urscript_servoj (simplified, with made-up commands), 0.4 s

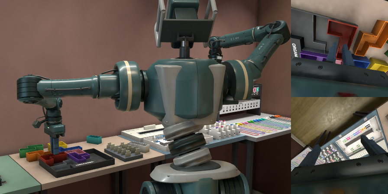R joints -19 132 30 112 -52 80 -143, 385 -288 317, 0 0 -100, 0 100 0, 110. L joints 71 91 -90 108 84 -72 -49, 338 472 60, 0 0 -100, 92 39 0, 16. Torso joints 312. Base. Camera -1175 444 516, 96 -24 -15, -24 -97 0
right: servoj([-0.3350, 2.3036, 0.5228, 1.9543, -0.9016, 1.3943, -2.5015])
right: rq_move(0)
left: servoj([1.2428, 1.5945, -1.5755, 1.8895, 1.4673, -1.2553, -0.8600])
left: rq_move(218)
set_torso([0.312])
set_base([0.000, 0.000, 0.0000])

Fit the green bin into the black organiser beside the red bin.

left: servoj([1.2547, 1.4834, -1.5247, 1.6748, 1.5116, -1.3095, -0.5767])
set_base([0.000, 0.000, -0.0001])
